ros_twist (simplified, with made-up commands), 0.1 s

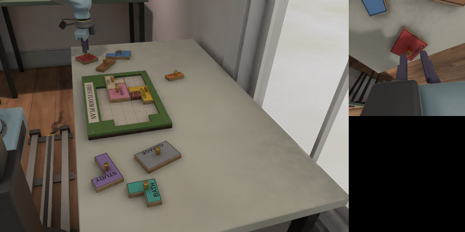R 585 -315 59, -1 0 -100, -97 25 1, 26. Base. Camera -656 -313 537, 78 -26 -57, -29 -96 4

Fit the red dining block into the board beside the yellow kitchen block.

twist: {linear: {x: 0.003, y: 0.004, z: -0.010}, angular: {x: 0.00, y: 0.00, z: 0.00}}
gripper: {position: 0.026}
cmd_vel: {linear: {x: 0.000, y: 0.000}, angular: {z: 0.00}}
